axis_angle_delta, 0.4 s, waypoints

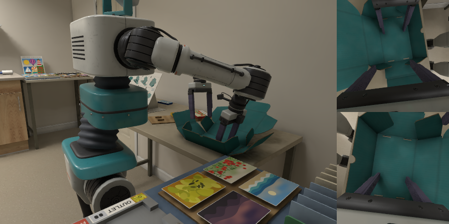R 514 -113 17, -4 25 -97, 99 15 0, 93. L 522 58 102, -5 -22 -97, -98 -15 9, 123. Base. Camera -242 -797 415, 53 81 -26, 84 -54 2

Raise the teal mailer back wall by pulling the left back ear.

right position: -0.1 -0.1 -1.3; rotation: -0.08 0.31 -0.95 0.6; gripper: 9.3
left position: -3.4 -0.5 -0.9; rotation: 0.23 -0.96 -0.14 1.4; gripper: 12.6
base: 0.0 0.0 0.0
